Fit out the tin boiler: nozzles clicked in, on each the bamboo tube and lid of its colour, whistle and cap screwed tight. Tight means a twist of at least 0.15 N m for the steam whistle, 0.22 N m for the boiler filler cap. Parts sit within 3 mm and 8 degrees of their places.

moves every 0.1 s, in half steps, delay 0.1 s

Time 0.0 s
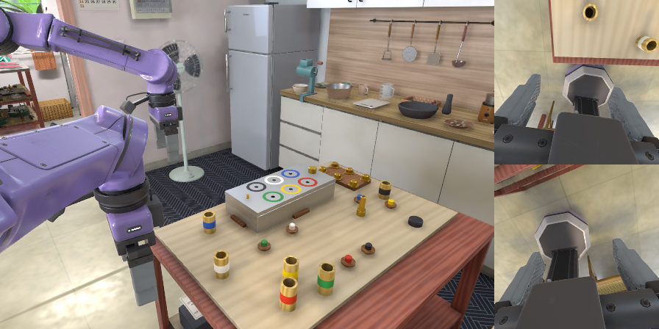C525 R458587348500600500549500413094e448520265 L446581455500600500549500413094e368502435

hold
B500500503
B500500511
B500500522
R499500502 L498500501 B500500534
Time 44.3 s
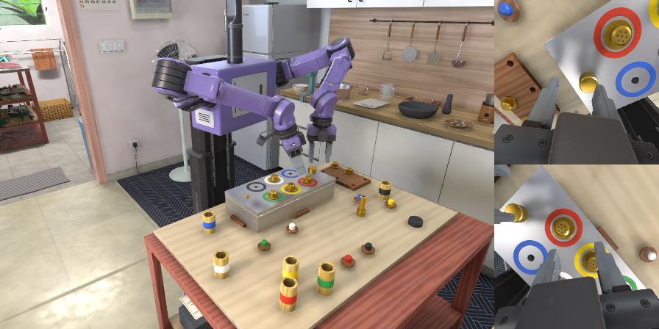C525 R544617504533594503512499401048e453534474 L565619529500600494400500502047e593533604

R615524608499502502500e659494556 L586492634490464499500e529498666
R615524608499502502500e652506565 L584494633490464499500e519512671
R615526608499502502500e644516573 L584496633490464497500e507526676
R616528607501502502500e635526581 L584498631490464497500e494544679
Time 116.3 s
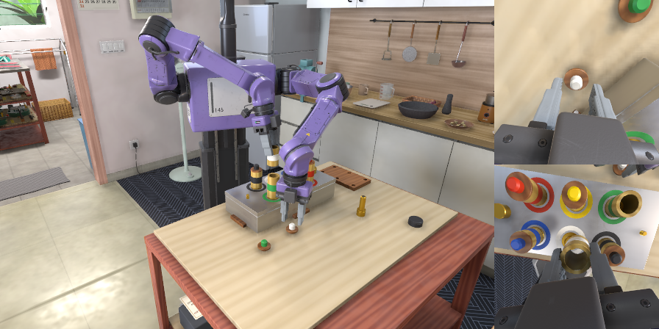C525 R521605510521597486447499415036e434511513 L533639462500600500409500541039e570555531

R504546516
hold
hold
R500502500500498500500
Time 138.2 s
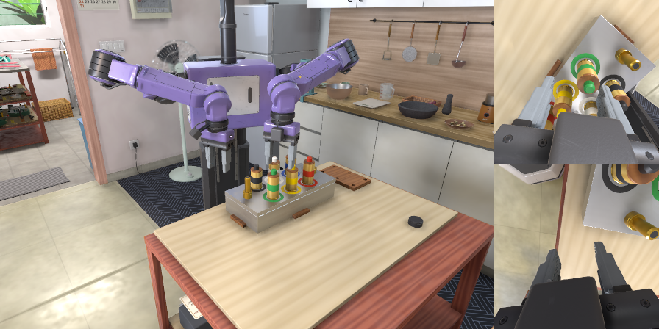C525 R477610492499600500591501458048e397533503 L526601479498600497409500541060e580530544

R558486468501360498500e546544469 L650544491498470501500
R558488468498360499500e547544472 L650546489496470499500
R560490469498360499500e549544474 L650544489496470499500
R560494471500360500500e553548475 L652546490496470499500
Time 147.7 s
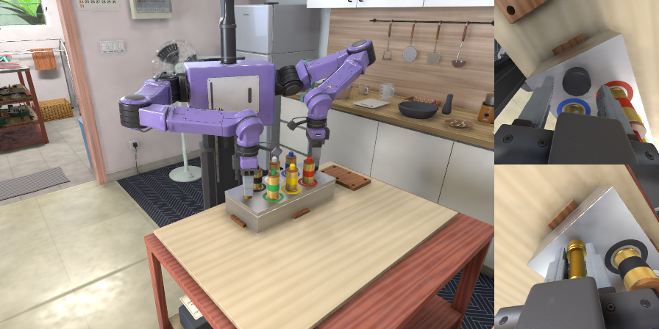C525 R499625481500600500490500599027e417563493 L558620527500600500501500400060e608534587

L501526498
L500520500
hold
L500506500
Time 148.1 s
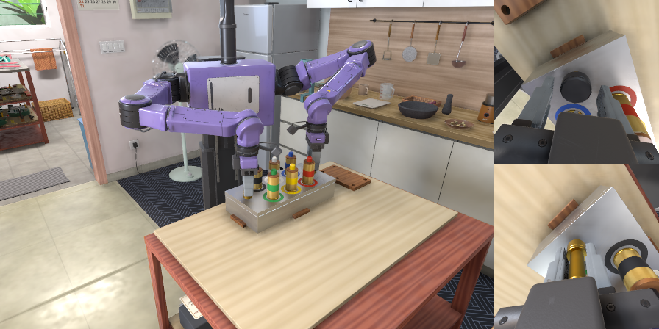C525 R499625481500600500490500599027e417563493 L558624527500600500501500400060e608535585

hold
hold
L500500500500500500460
L500500500500500500460
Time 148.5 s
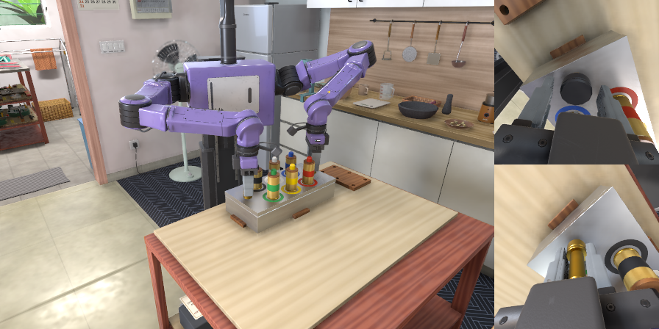C525 R499625481500600500490500599027e417563493 L558625527500600500501500400060e608535585

L500500500500500500460
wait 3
R500504500500516500500 L500502500500516500500
R500504500500536500500 L500504500501536498500
R500504500500574500500e500484500 L500504500501572498500e506518500
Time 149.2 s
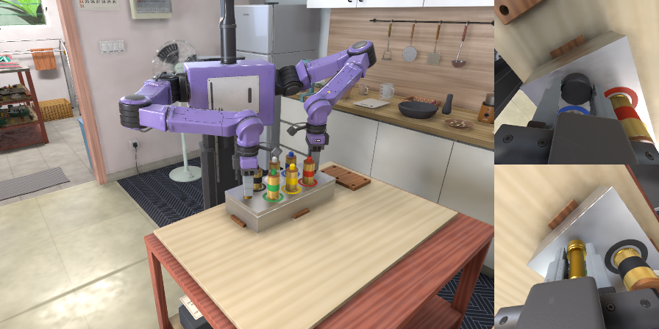C525 R499625481500600500491500600027e417563493 L558625527500600500500500400040e608535585

R500504500500606500500 L500504500500606500500
R500504500500630500500e504470501 L500504500500630500500e510530503
R500504500500642500500 L501504498500644500500
R500504500500648500500e506464502 L501504498500648500500e510530503
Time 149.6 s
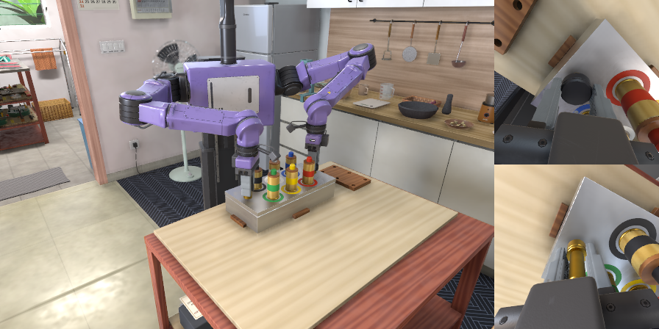C525 R499625481500600500536500593027e417559493 L558625527500600500455500410040e609538585

R500504500500650500500 L501502498500650500500
R500504500500650500500e510464503 L501502498500650500500
R500504500500650500500 L501502498500650500500
R499504502500650500500 L501502498500650500500e506524502
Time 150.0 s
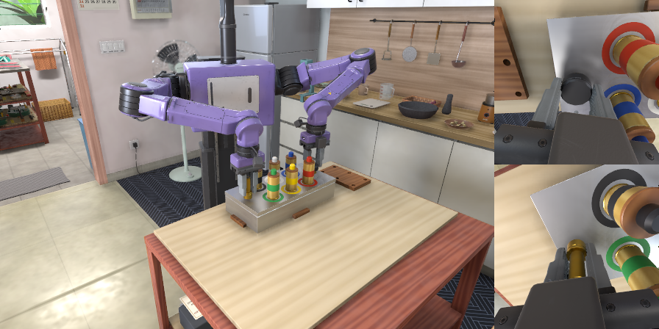C525 R499625481500600500591500540027e418553493 L558625527500600500405500468040e611542586

R501504502500650500500 L499502498500650500500
R501504502500650500500e512458508 L499502498500650500500
R502504501500650500500 L499502498500652500500
R502504501500650500500e518458509 L499502498500652500500
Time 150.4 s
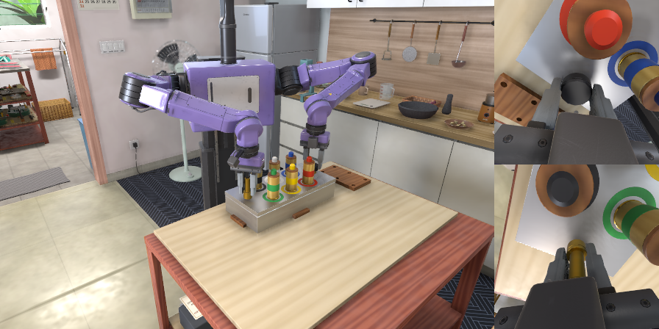C525 R499625481500600500593500463027e420546494 L558625527500600500411500546040e612545586

R502504501500652500500 L499502498500650500500e507522504
R502504501500652500500 L499502498500650500500
R502504501500650500500e525454515 L498502499500650500500
R502504501500650500500 L498502499499650502500
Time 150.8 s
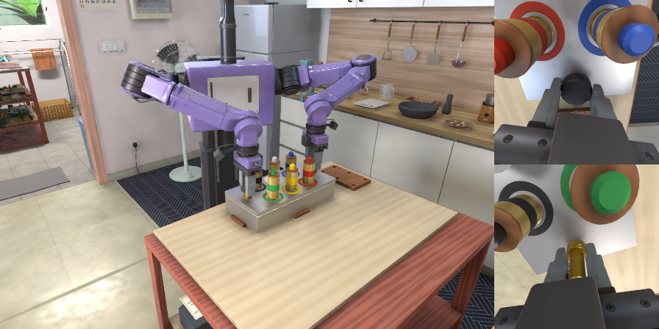C525 R499625481500600500539500408027e423539496 L558625527500600500471500596040e612548587

R502504501500650500500e528454518 L498502499499650502500
R502504499498650499500 L498500499499650502500
R502504499498650499500e533454524 L498500499500652500500
R502502499498650499500 L498500499500652500500
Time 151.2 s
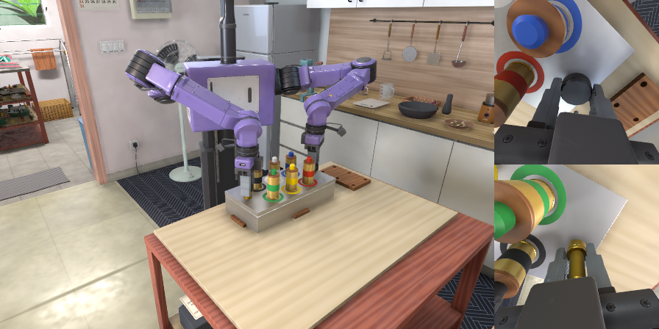C525 R499625481500600500462500408027e427532499 L558625527500600500548500588040e613550587

R502502499498652499500 L498500499500652500500
R502502499498652499500e545454533 L498500499499650502500
R502502499498652499500 L498500499500650500500
R502502499500650500500 L498500499500650500500
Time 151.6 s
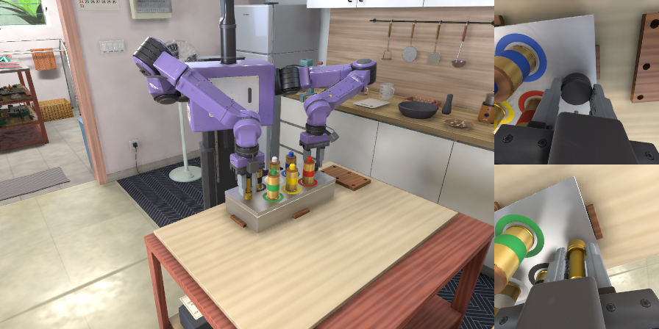C525 R499625481500600500407500463027e433524503 L558625527500600500596500527040e613551588

R501502498500650500500e551460539 L500500500502650501500e501514502
R501502498500650500500 L500500500502650501500
R501502498500650500500e553468542 L500500500502646501500
R501502498500650500500 L500500500500620500500
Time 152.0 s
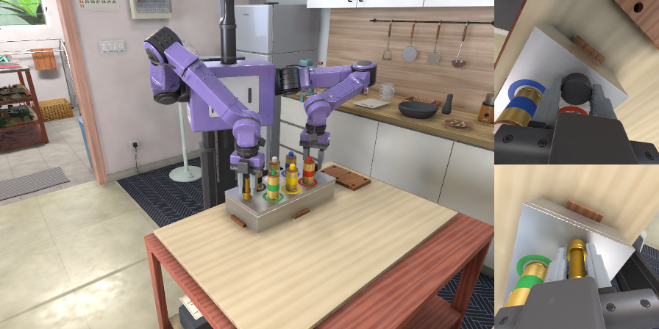C525 R499625481500600500408500540027e440518509 L558625527500600500586500449040e613553588

R501502498500650500500e554476544 L500502500500590500500
R501502498499650502500 L500502500500554500500
R501502498499644502500
R500502500499620502500e544488537
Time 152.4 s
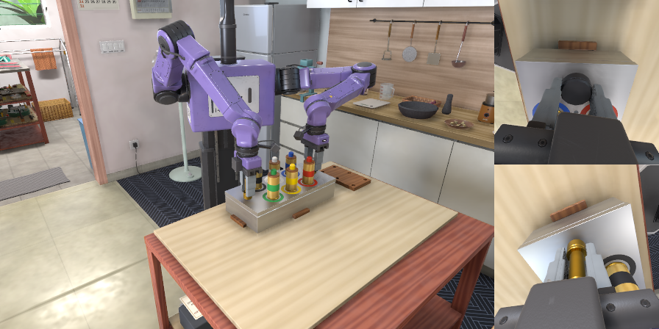C525 R499625481501600500465500594027e448514516 L558625527500600500547500411040e614554588

R500502500500590500500
R500502500500554500500
hold
hold
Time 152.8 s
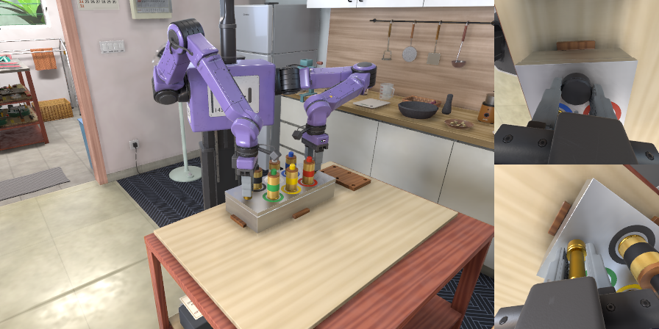C525 R499626481500600500520500598027e454512521 L558625527500600500542500409040e614554588

hold
hold
hold
R500502500500484500513 L500502500500486500513
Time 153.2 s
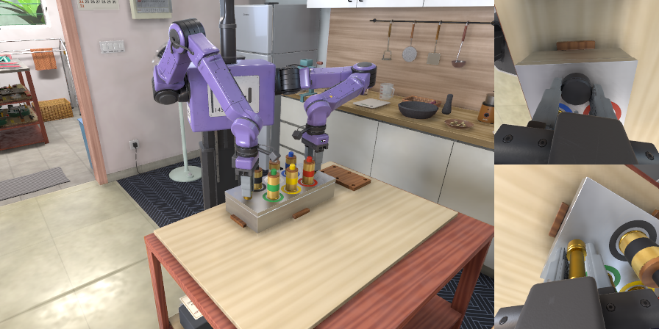C525 R499626481500600500525500597027e454512521 L558625527500600500542500409040e614554588

R500502500500462500500 L500502500500464500500
R500500500500424500500 L500502500500426500500
R498500499500390500500 L500498500500390500500
R498498499499364502500e450516457 L498498499500364500500e499494498
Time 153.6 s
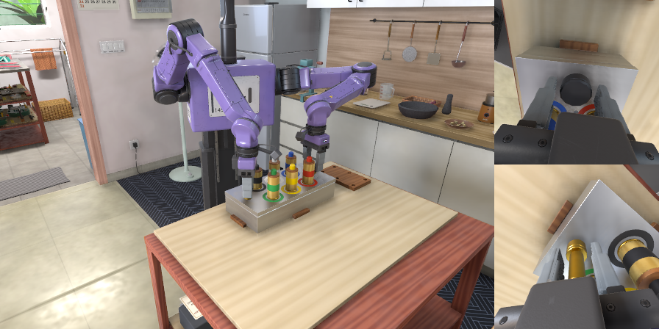C525 R499626481500600500502500600040e453512520 L558626527500600500561500421053e613554588

R498500499500352500500 L498498499500352500500
R501500498500348500500 L498500499500346500500
R501500498500348500500e444530454 L500500500500346500500
R500500500500348500500 L500500500500344500500
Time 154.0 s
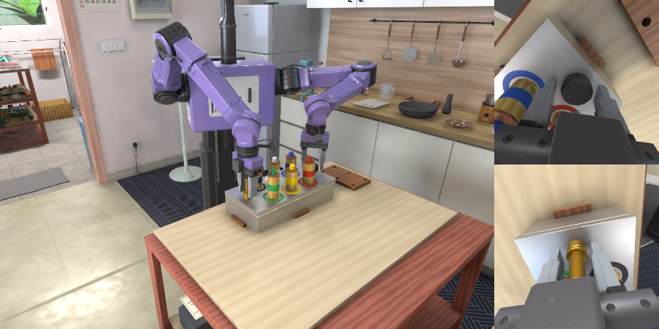C525 R499626481500600500431500573040e445515513 L558625527500600500599500487053e613553588

R500500500500348500500e444538455 L500500500500344500500
R500500500500346500500 L500500500500344500500e499492498
R501500498500346500500 L500500500500346500500
R501500498500346500500 L500500500500346500500
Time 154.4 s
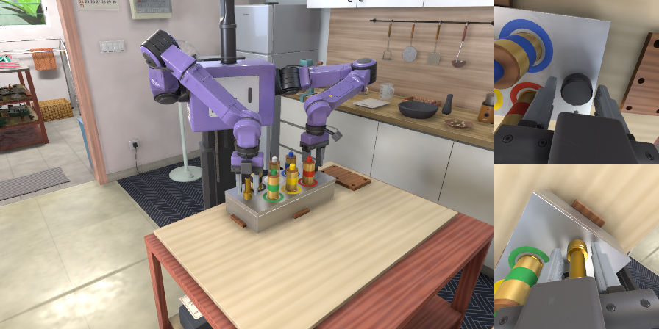C525 R499626481500600500400500499040e437521506 L558625527500600500577500564053e613551587

R500500500500346500500e455548467 L500500500500346500500
R500500500500346500500 L500500500500344500500
R498500499500348500500e458554470 L500500500500344500500e497488497
R498500499500348500500 L500500500500344500500
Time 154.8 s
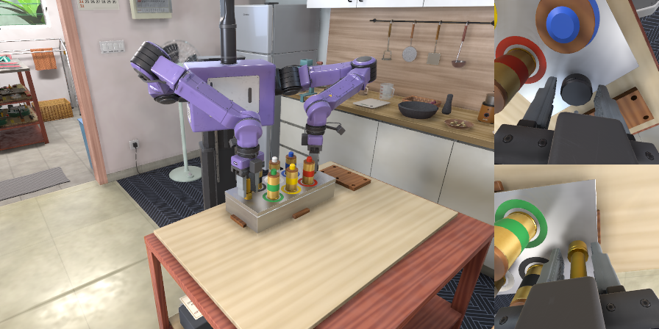C525 R499626481500600500433500426040e430528501 L558625527500600500505500600053e613549587

R498500499500348500500e465554476 L500500500500344500500
R500500500500346500500 L500500500500344500500
R500500500500346500500 L500500500500344500500e499488498
R500500500500346500500e475550485 L500500500500346500500
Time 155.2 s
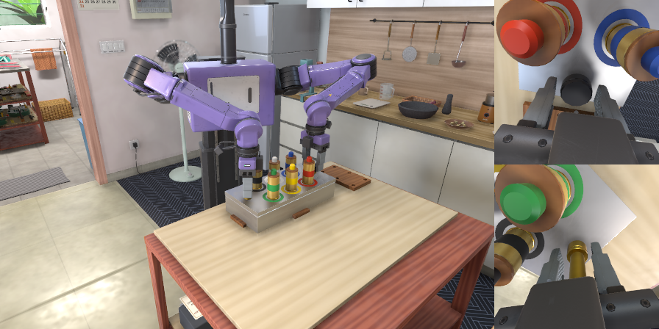C525 R499626481500600500508500400040e424536497 L558625527500600500429500571053e612546587

R500500500500346500500 L500500500500346500500
R500500500500346500500e478552488 L500500500500346500500
R501500498500346500500 L500500500500344500500
R500500500500346500500 L500500500500344500500
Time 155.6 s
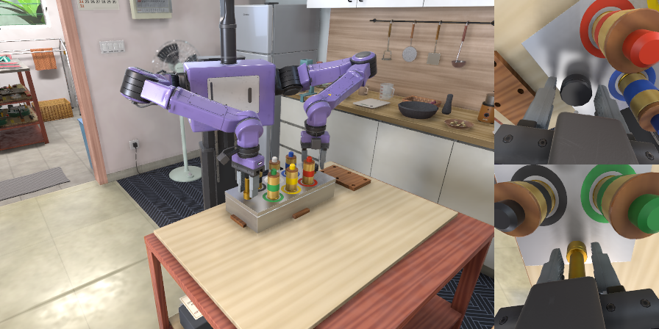C525 R499626481500600500579500438040e421543495 L558625527500600500400500496053e612544586

R499500498500346500500e483546493 L500500500500344500500e493474496
R500500500500346500500 L500498500500344500500
R500500500500346500500e485548494 L499498502500344500500e492476498
R500500500500346500500 L499498502500346500500
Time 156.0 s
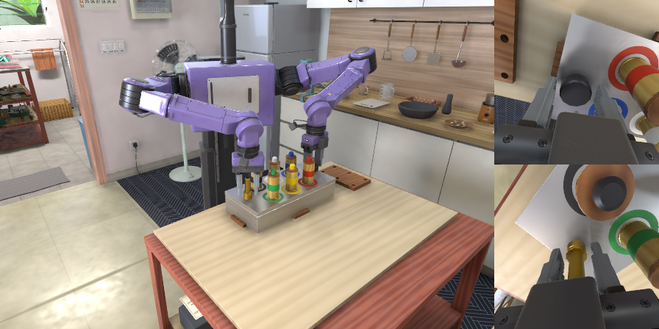C525 R499626481499600500599501516040e419551494 L558625527500600500436500423053e610540585

R498500499500350500500 L499500502500348500500
R500500500500368500500e488538499 L498500499500366500500
R500500500500388500500 L496500501500388500500e455416475
R500500500500404500500 L496500501500404500500e406356458
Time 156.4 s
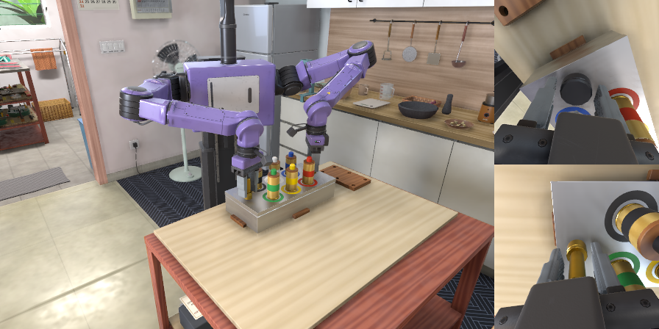C525 R499626481500600500560500580040e417557493 L558625527500600501508501400053e608535584

R500500500500418500500 L499500502500408500500e348314442
R498500499501432498500 L504498499501398498500e302316435
R498500501501446498461 L507496496499388498500e290352440
R498500501500464500500 L508494492497396497500
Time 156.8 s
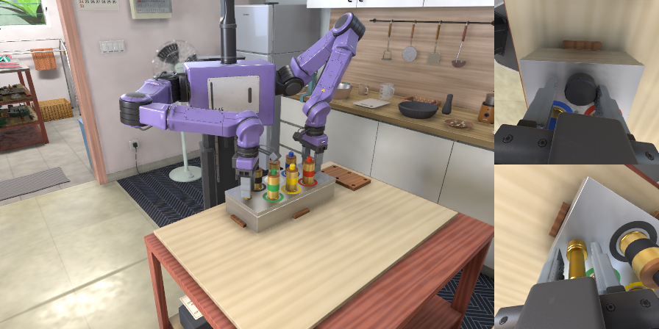C525 R499626481500600500520500598040e417561493 L557626528499600502556502417053e590511576

R500500500500480500500 L508496492495416496500
R500500500 L506498493496446499500
hold
hold
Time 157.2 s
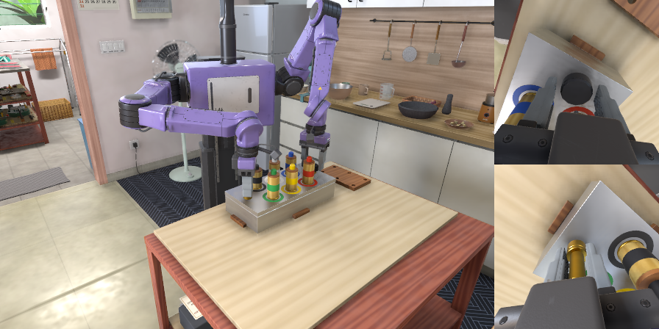C525 R499626481500600500508500600027e416562493 L558625527500600500586500449053e567499570

L500500500500496500460
L500500500500498500460
L499500502500500500460
L500500500500500500490
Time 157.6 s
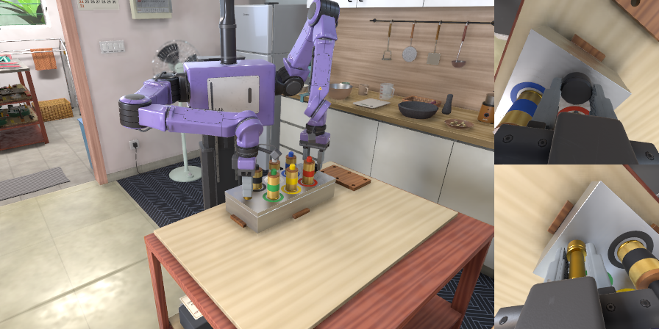C525 R499626481500600500508500600027e416562493 L558625527500600500588500452041e565498569

L500500500500500500490
L500500500500500500490
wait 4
R500500500500514500500 L499502502500516500500e491498495
R500502500500534500500 L499502502500536500500
R500502500500574500500 L499504502500574500500e489498493
R500502500500608500500 L499504502500608500500
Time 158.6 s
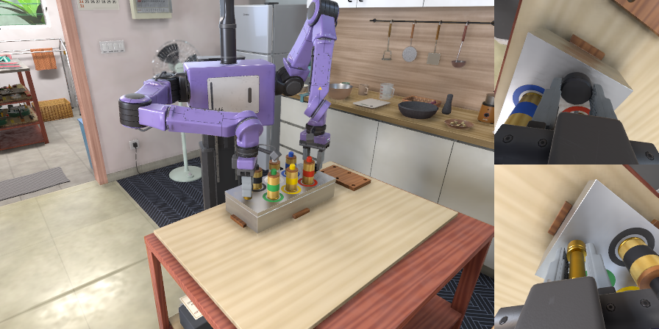C525 R499626481500600500517500599027e416562493 L558625527500600500582500443041e564498569

R500502500500634500500e508464500 L499504502500634500500
R500502500500646500500 L500502500500646500500
R500502500500652500500e508462502 L502502501500650500500e580530520
R500502500500654500500 L502502501500652500500
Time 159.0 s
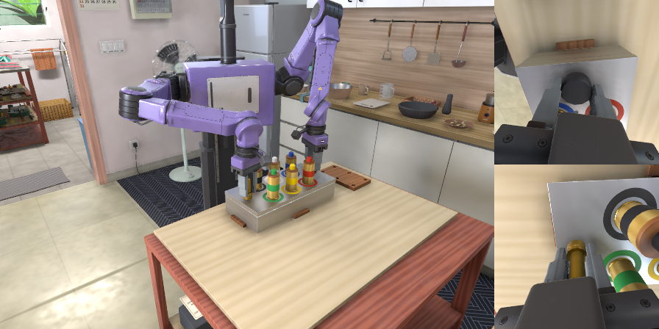C525 R499626481500600500576500565027e417556493 L558625527500600500528500404041e568499570

R500502500500654500500e510462503 L502502501500652500500e591544525
R500500500500654500500 L502502499500654500500
R500500500500652500500e513460506 L501502498500652500500e586554526
R502500501500654500500 L501502498500652500500
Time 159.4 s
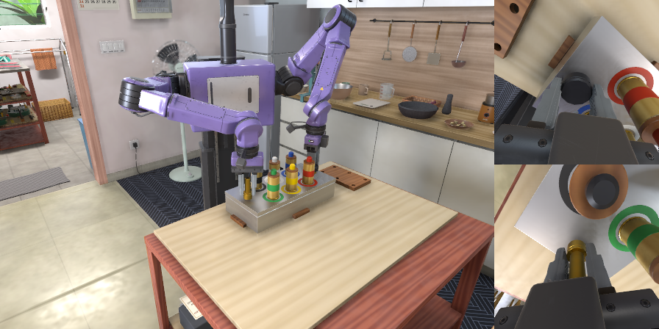C525 R499626481500600500599500489027e419550494 L558625528500600500449500414041e581505574

R502500501500654500500e516456509 L501502498500652500500e575560523
R502500501500654500500 L501502496500652500500
R502500501500654500500e520456512 L501502496500652500500e563562521
R502500501500652500500 L499502496500652500500
